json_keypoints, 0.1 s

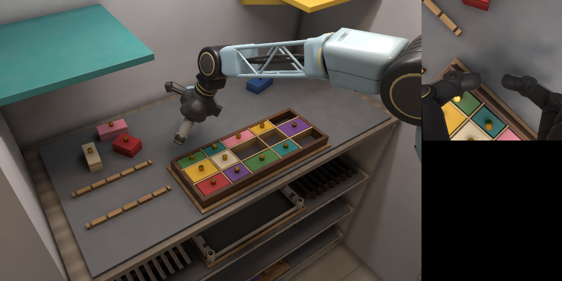R 884 38 99, 37 15 -92, 41 -91 2, 27, tips 0 -27 158, 30 125 157, 0 24 160, -30 125 157. Camera 316 611 793, 46 -58 -67, -78 -63 0
{"arm": {"points": [839.7, 20.2, 209.7, 874.1, 59.3, 99.0, 893.5, 16.0, 99.9], "thumb": [0.0, -26.8, 157.9], "index": [30.3, 124.7, 156.9], "middle": [0.0, 24.0, 160.1], "ring": [-30.3, 125.0, 156.5]}}

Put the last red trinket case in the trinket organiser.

{"arm": {"points": [879.0, 38.4, 205.1, 914.1, 87.1, 98.6, 939.6, 47.3, 99.2], "thumb": [0.0, -26.6, 157.8], "index": [30.3, 125.0, 157.4], "middle": [0.0, 24.3, 160.2], "ring": [-30.3, 124.5, 157.3]}}
